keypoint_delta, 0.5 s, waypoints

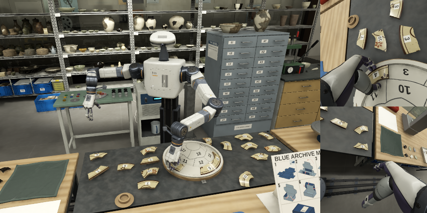R -458 643 1379, 11 94 33, -31 34 -89, 96, tips 15 -12 123, 23 106 124, 6 106 125, -10 40 66, -21 39 60. L 74 795 1014, 31 90 29, 65 -43 63, 47, tips 14 -16 124, 24 -77 125, 6 -77 125, -10 -42 58, -22 -41 52. Base. Camera 849, -1 40 92, 100 2 0

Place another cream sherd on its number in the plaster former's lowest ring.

Rt500500500i500500500r499500500l500500500 L487477492501499504496503497t501501500i500499500m500500500r500501507l501501506 B500500500
